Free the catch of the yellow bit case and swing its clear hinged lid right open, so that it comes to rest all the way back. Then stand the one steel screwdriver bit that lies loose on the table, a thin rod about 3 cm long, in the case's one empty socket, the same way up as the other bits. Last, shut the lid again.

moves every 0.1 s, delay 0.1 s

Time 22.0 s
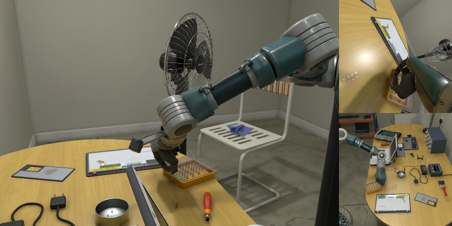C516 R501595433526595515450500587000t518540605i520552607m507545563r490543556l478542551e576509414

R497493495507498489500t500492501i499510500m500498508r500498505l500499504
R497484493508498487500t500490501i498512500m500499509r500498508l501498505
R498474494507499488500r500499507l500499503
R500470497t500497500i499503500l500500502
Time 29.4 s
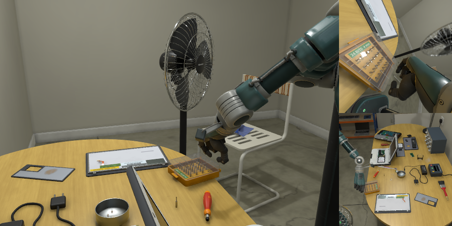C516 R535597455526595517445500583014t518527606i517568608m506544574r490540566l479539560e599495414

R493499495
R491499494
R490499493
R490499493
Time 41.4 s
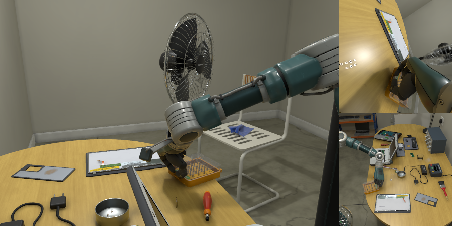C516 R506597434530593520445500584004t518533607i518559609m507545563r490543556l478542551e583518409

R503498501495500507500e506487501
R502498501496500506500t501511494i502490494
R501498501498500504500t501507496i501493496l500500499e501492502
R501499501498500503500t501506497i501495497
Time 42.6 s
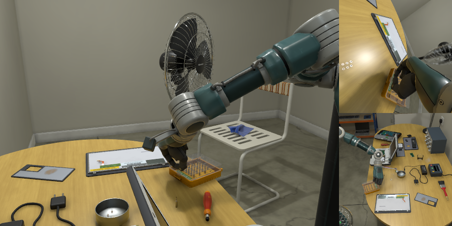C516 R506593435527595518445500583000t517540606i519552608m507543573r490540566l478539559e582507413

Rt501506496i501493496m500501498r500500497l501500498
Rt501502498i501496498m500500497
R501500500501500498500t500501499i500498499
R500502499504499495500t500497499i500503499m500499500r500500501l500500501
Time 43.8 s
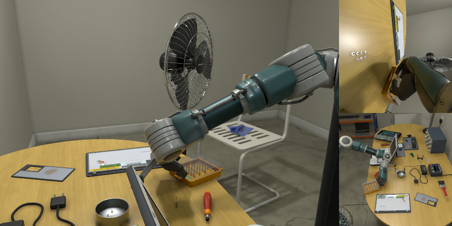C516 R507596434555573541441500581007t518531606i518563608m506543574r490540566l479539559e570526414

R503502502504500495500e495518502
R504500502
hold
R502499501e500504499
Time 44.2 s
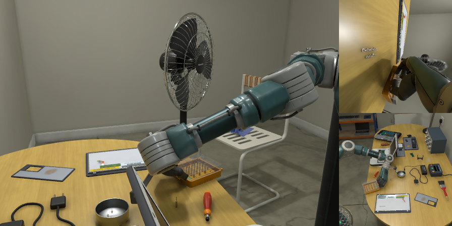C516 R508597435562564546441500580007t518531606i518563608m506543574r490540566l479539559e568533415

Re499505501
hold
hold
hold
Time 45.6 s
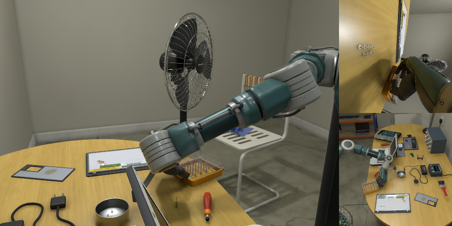C516 R509597436562564546441500580007t518531606i518563608m506543574r490540566l479539559e569532414

hold
R502499501
hold
R502499501t500505500i500495500
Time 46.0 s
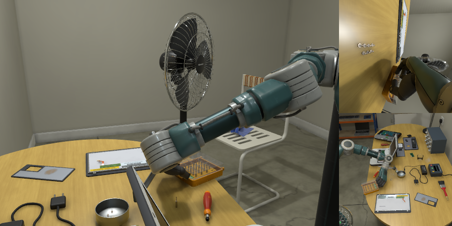C516 R509597436562564546441500580007t518531606i518563608m506543574r490540566l479539559e569532414

hold
R502499501i500495500
Rt500499499i500498498
Rt500503497i501494496m500501498r500500498l500500499
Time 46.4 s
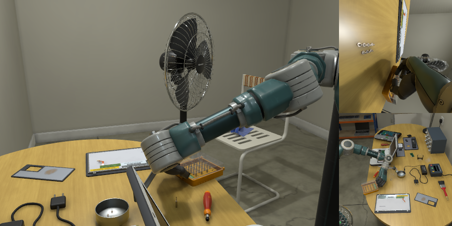C516 R509597436562564546441500580003t517534607i518561609m506543574r490540566l479539559e569532414

Rt501508495i502491494m501500497r500500497l501500497
Rt501510495i502490495m501500497
R502499501t501511495m500500497r500500497l501501497
Rm500500497r500500497
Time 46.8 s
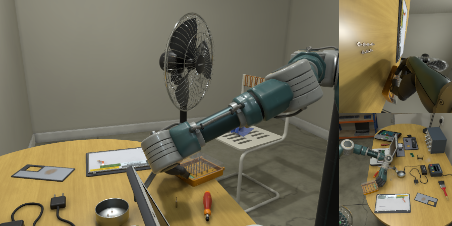C516 R509597436562564546441500580004t518533606i518560608m507543571r490540563l479539557e569532414

Rm500500497l500500498
Rm500500497r500500497l500500498
hold
Rm500500497r500501497l500501498
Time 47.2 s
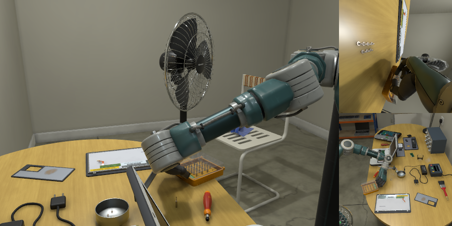C516 R509597436562564546441500580004t518533606i518560608m507543567r490540560l479540554e570531414

hold
R501499501497500503500m500500497l500501498
R501497501495500507500m500501498r500501499e506486498
R502495501492500511500
R503493502491500513500e514473496
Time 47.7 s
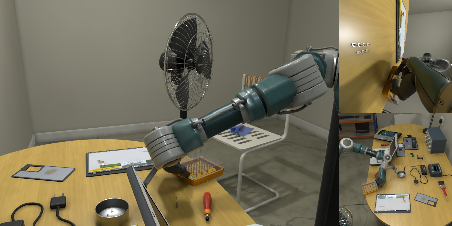C516 R509597436558570543441500581004t518533606i518560608m506544563r490541557l478541551e571529413

R504490502489500514500m500501499r499501499l500501499e518467497
R504489503488499515500e520465498
R504488503488499516500e521468499
R504489503490500514500e518472501
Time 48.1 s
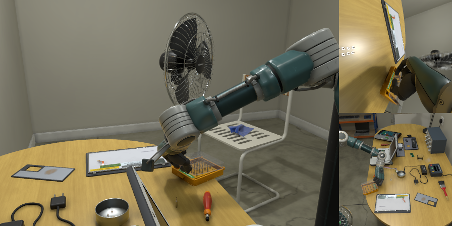C516 R510594436542585531440500580004t518533607i518560608m506545562r490542556l478542551e579516411

R503492502494500509500e511483501
hold
hold
hold
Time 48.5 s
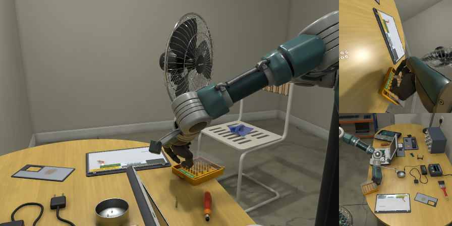C516 R510592437532591524440500580004t518533607i518560608m506545562r490542556l478542551e584508412

hold
R496498499499502501500
R490496498498504503500e488501504
R482495497497506504500e482500507
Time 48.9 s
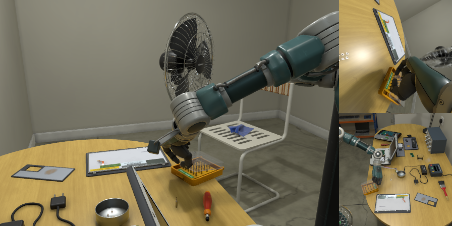C516 R509591436532592523442500581004t518533607i518560608m506545562r490542556l478542551e584508412

R478494496497507506500e478501508
R473493495496509507500e475504509
R471492494495509508500e474504510
R469491494495509508500e476509509
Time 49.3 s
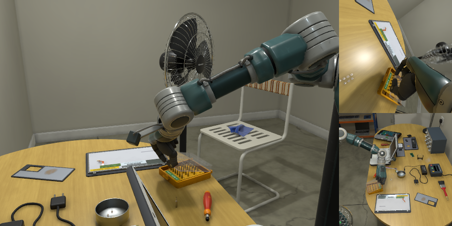C516 R498589434527595516451500587004t517533607i518560608m506545562r490542556l478542551e576508415

R470491494496509508500e481518505
R471492493496507508500e483524502
R472492491496505509500e485526501
R473492490496503509500e486525502
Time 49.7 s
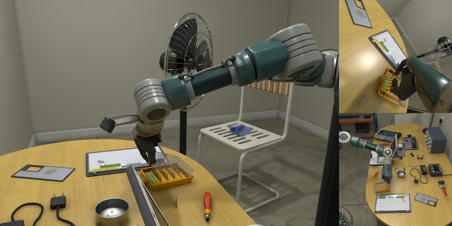C516 R486586431518598508461500592004t517533607i518560608m506545562r490542556l478542551e568514417

R473492490496502509500e485524504
R473492489496501509500e484522506
R474492489496500508500e483521508
R474492489497500508500
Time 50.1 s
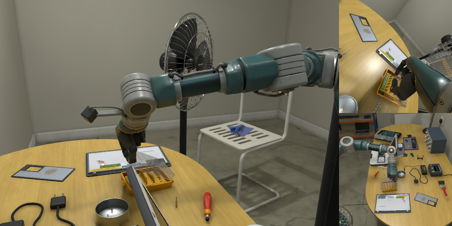C516 R474584427506600502463500593004t517533607i518560608m506545562r490542556l478542551e564523418

R475493490497500509500
R476493491497500509500
R479494492497499507500
R484494494497500506500
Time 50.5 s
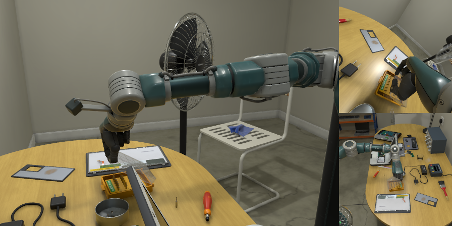C516 R463581422495600499463499593004t517533607i518560608m506545562r490542556l478542551e557527422

R489496495498500504500
R495497497499500503500
hold
hold
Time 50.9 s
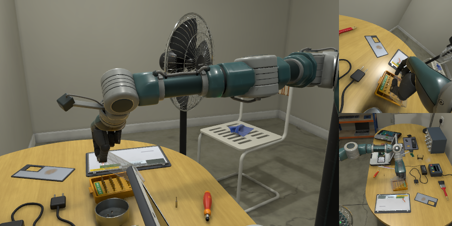C516 R458580420490599497463500593004t517533607i518560608m506545562r490542556l478542551e552528426

hold
hold
hold
Re497507502
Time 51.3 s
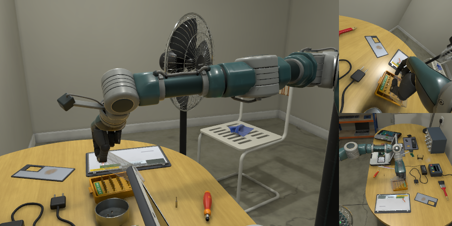C516 R458580420490599497463500593004t517533606i518560608m506545562r490542556l478542551e553528426

Re496512502
Re496517502
hold
Re495518505
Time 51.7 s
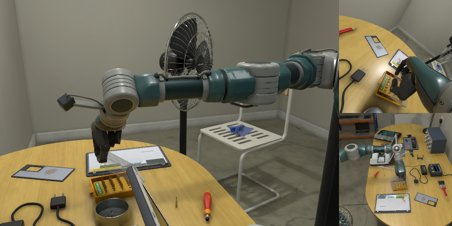C516 R458580420490599497463499593002t518535606i519558607m506545562r490542556l478542551e553532425

R502498501499500500500t501506498i501494498r500501500e494522506
Re494522507
R502499500t499495503i499502504m500498512r500498510l501497509e493516508
Rt499501503i499499503e493515509
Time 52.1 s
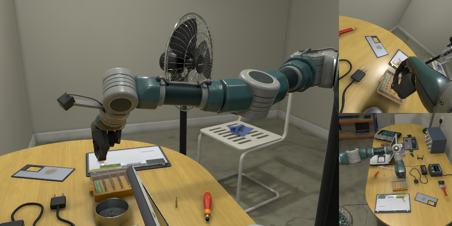C516 R458580420490599496463500593000t518541604i520552605m506545563r490543556l478542551e552539426

Ri500499502r500498508e492514510
R501499501t500504500e491511511
Rt501503498i501496498m500501500e491510512
Rm500500498r500500497l500501498e491510513
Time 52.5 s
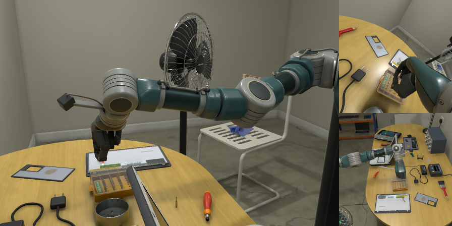C516 R458580420490599496463500593000t517541607i519553609m507543574r490540566l479539559e550545429

R502499500m500500497l501500497e490509514
Rm500500497r500500497l501500497e490508514
Rm500500497r500501498l500501498e490506514
Rr500501498e491505513
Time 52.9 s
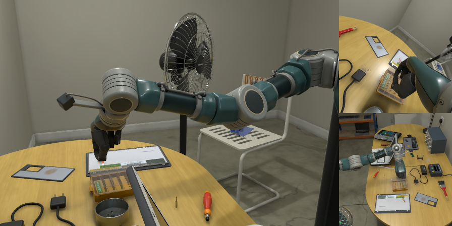C516 R458580420490599497463500593000t518540606i519551608m507543571r490540563l479539556e547549433

Rm500500498r500501498l500501499
hold
Rt500502499i500498499
hold
hold
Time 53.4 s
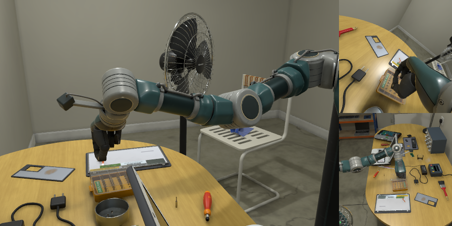C516 R458580420490599496463500593000t517540606i519551608m507543568r490541561l479540555e545551436

R499498499498499504500
R497496498497499508500
R497497499t500501499
hold
Ri501499499
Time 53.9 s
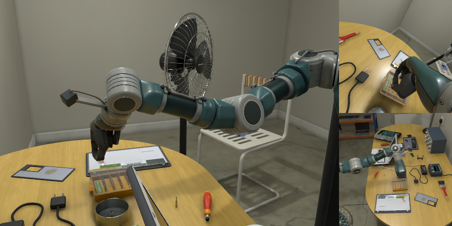C516 R456579419484598494463500593000t517540606i519551608m507543568r490541561l479540555e546554436

hold
R502499501500499500500
R501499501501495500500t500495501i499506500m500500501r500500501l500499501
R500500502502491500500t499487501i498516501m500500504r500500502l500500502
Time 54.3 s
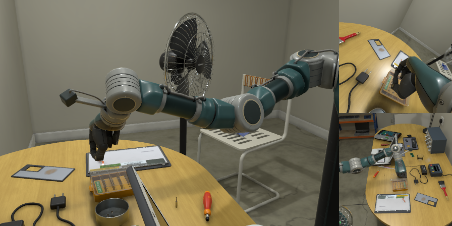C516 R456579420484598494462500593000t517540606i520552608m507543568r490541561l479540555e546554436

R500500503503485500500t499481501i497522500m500500506l500500502
R499500503504482500500r500500502l500500502
R499500503504480500500t500490500r500500502l500500502
R499500503504480500500t500497499r500500502
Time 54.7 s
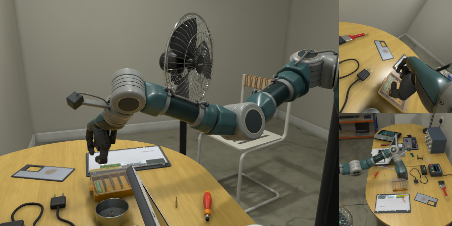C516 R455580420485599495446497584020t516523607i517572608m507543574r490541563l478540557e548561437

R499501504504480499500i499500500r500500502
R498500504504480499500l501499501
R498500504504480500500r500499501
R498500503504480500500
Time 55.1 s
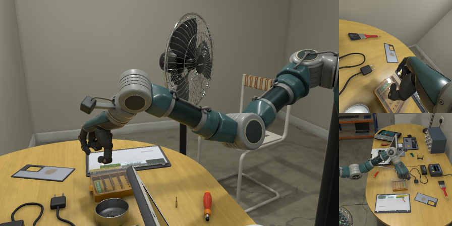C516 R454580422488599496425493566024t516520606i516574608m507543574r490541565l478540559e549568439

R498501503504480500500
R498501504504480500500
R499501504504480500500
R499500503504480500500
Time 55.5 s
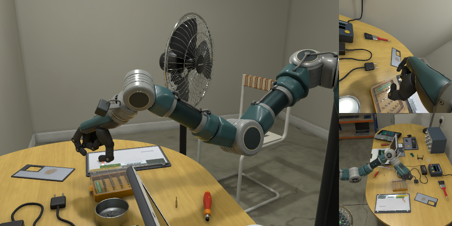C516 R453581423489599499410490542024t516520606i516574608m507543574r490540566l479539559e550573443

R498500503504480499500
R498501504504480499500
R498501504503480500500
R499502503503479500500
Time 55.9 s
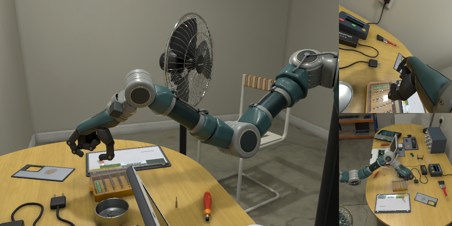C516 R452581424490599501402490514024t516520606i516574608m507543574r490540566l479539559e549576447

R498501503503479500500
R498502504503480499500
R498503504503480499500
R498502504502480499500
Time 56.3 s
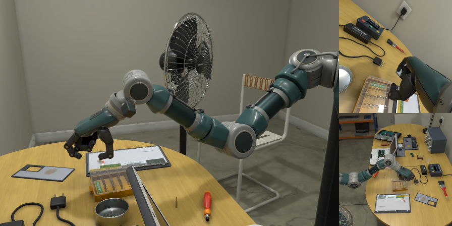C516 R451582425490599503402490486024t516520606i516574608m507543574r490540566l479539559e547578451

R499502503502480499500
R498502504502480500500
R498503504502479499500
R498503504502479499500
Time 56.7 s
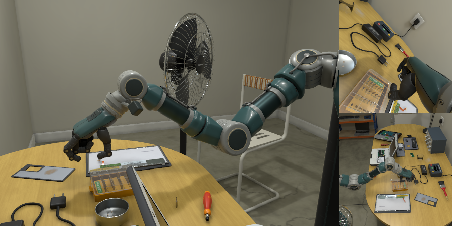C516 R449583427490599504409492458024t516520606i516574608m507543574r490540566l479539559e544577456

R498503504502479499500
R498504504502480499500
R498504504501480499500
R499504504501480499500
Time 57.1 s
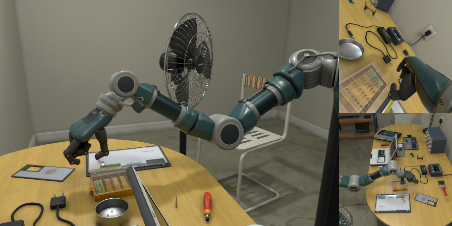C516 R448585428490599504425495434024t516520606i516574608m507543574r490540566l479539559e540574461

R498504504501480499500
R498505504501479499500
R498506504501479499500
R499508504502480499500
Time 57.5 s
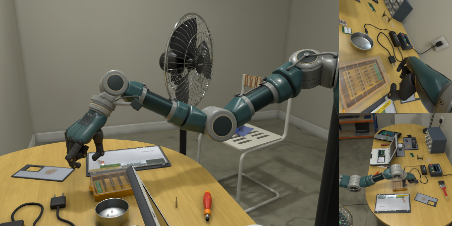C516 R447588429491600503447498416024t516520606i516574608m507543574r490540566l479539559e536569465

R500512503502480499500
R500515503501481499500
R500515502500486500500
R502511501500491500500
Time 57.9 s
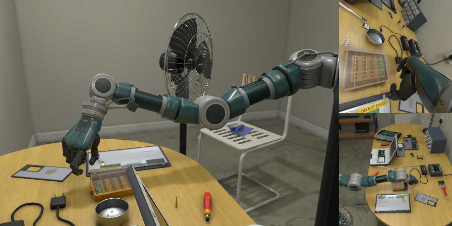C516 R446592430492600503472500404024t516520606i516574608m507543574r490540566l479539559e532561468

R503505500
hold
hold
R502500501
hold
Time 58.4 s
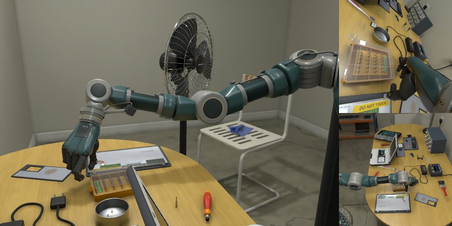C516 R446596431492600502480500402024t516520606i516574608m507543574r490540566l479539559e531559469

R502499501
hold
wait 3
R505504500
R507509499
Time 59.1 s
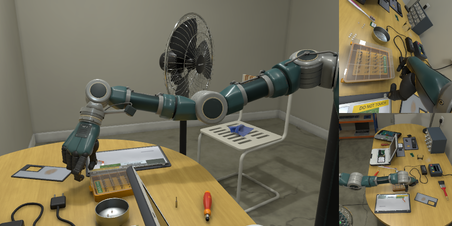C516 R446596431492600502480500402024t516520606i516574608m507543574r490540566l479539559e531558469

R508512500
R508509502
R507504503
R506501502
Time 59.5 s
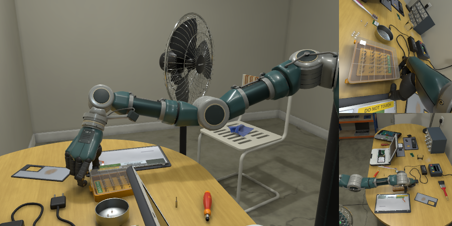C516 R448600431492600502480500402024t516520606i516574608m507543574r490540566l479539559e533564469

R505498501
R505498501m499500500
R504496501
R503495501
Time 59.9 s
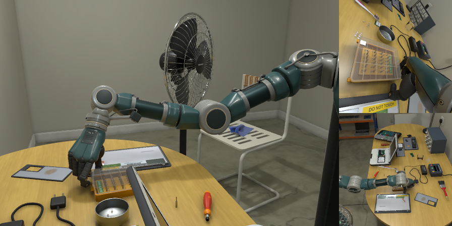C516 R449600431492600502480500402024t516520606i516574608m506543575r490540566l479539559e534566469

R503494501
R503494501
R503493501
R504491501m501500500
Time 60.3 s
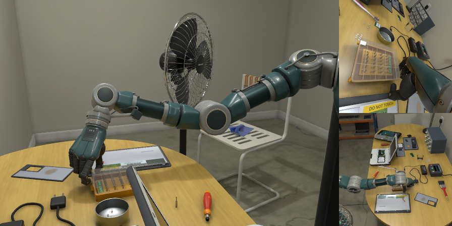C516 R450598431492600502480500402024t516520606i516574608m506543575r490540566l479539559e534567469

R504488502
R505487502
R506485502
R507483502
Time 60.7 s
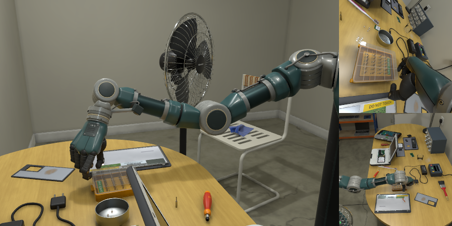C516 R451595432492600502480500402024t516520606i516574608m507543575r490540566l479539559e534567469

R509481503
R511480504499500499500e499498497
R514479506499500498500e500499497
R516478506499500497500
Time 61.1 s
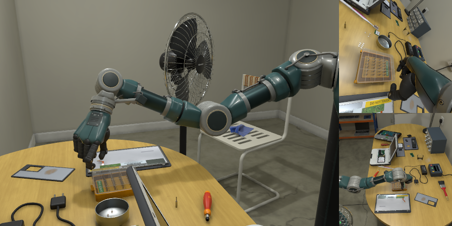C516 R453588433492600502480500402024t516520606i516574608m507543575r490540566l479539559e534567468

R520478507
R524480508500500498500
R527483510500500498500
R529485512500500497500
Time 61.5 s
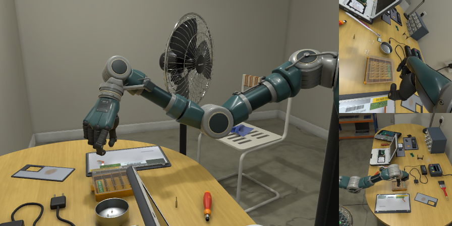C516 R459580435494600501480500402024t516520606i516574608m507543575r490540566l479539559e536570468

R531488512
R532492512500500497500e506517513
R532496512499500497500e504520531
R531499513e503519542
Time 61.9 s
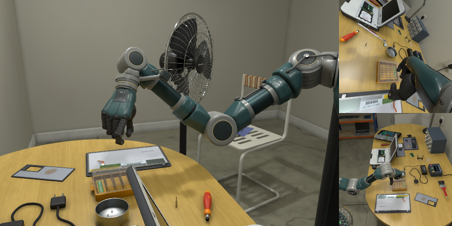C516 R473575439497600500480500402024t516520606i516574608m507543575r490540566l479539559e539576469

R528501511500499497500e504516537
R524503508e504512529
R518504506499500497500e504509520
R513503505e504506514
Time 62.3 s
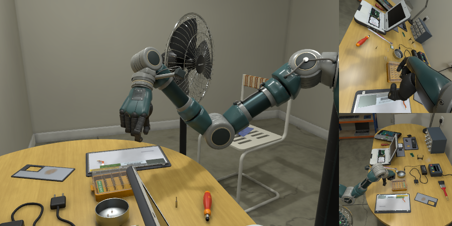C516 R484575444500600500480500402024t516520606i516574608m507543575r490540566l479539559e540583483

R507502503499500498500e502502508
hold
hold
hold
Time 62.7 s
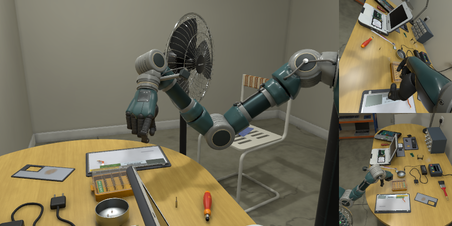C516 R487576445502600499480500402024t516520606i516574608m507543575r490540566l479539559e542585487

hold
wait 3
R491501498497502499500e497496505
R479503494494504499500e494492510
R465505490490507498500e490487514
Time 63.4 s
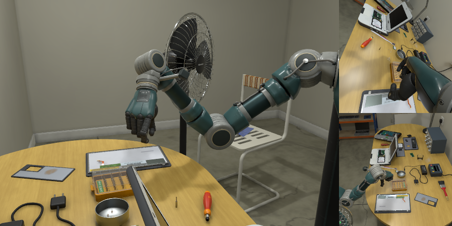C516 R486576444503600498479499402024t516520606i516574608m507543575r490540566l479539559e541584487

R457506487487508497500e489485505
R452507487485509497500
R452509486484509497500
R452512486484510497500
